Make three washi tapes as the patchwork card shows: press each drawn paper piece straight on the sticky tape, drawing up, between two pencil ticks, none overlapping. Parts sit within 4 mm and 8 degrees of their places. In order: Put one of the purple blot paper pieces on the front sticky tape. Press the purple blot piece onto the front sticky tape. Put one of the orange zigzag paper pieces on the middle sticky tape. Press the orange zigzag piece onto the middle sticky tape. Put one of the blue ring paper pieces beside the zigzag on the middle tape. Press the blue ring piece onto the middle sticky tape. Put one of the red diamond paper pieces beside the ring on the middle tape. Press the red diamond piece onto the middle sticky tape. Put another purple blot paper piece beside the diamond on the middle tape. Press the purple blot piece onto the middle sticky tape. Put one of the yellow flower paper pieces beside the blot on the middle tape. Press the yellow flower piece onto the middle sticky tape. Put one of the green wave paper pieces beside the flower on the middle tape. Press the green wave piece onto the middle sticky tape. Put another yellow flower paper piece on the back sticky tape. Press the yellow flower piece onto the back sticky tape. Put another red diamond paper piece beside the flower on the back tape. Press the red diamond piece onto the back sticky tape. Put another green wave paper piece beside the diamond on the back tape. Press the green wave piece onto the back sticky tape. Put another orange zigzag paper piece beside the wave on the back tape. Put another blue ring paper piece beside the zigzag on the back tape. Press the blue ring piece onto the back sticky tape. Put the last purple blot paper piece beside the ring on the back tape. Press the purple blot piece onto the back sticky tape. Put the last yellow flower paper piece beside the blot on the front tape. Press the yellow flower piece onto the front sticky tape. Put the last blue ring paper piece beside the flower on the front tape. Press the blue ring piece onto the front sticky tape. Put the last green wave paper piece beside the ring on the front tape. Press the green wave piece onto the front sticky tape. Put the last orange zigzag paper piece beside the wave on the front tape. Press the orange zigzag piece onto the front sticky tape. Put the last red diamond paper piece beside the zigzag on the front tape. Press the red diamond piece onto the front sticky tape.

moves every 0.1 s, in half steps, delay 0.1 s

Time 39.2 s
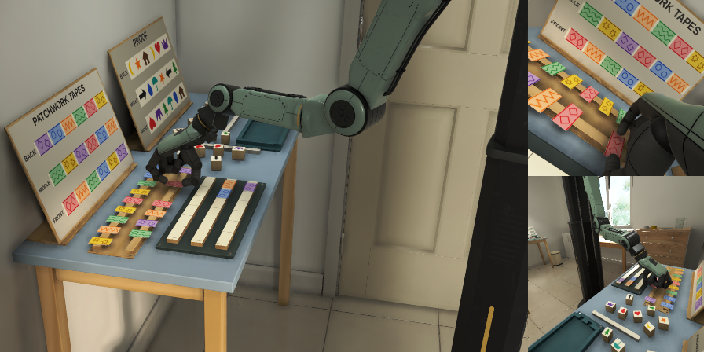C526 R451694624498600499403498525021t522528629i523584630m508553584r487549574e550623570

R531486475497546505500
R534490474497548505500
R531494475497548505500
R531498475496548507500
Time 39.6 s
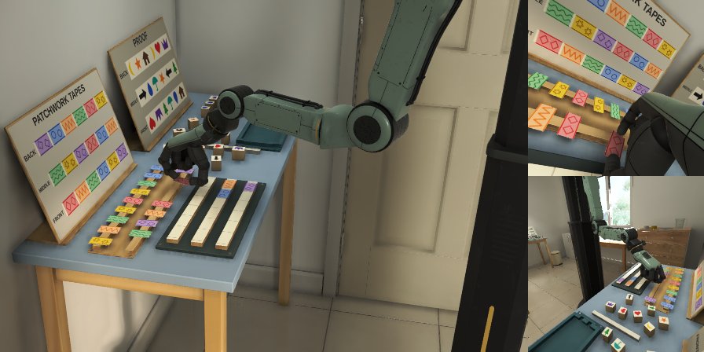C526 R457690619493600498417496556021t522528629i523584630m508553584r487549574e560627560

R531498475496548507500
R532498473497548505500
R532500473495548504500
R532502473494548506500
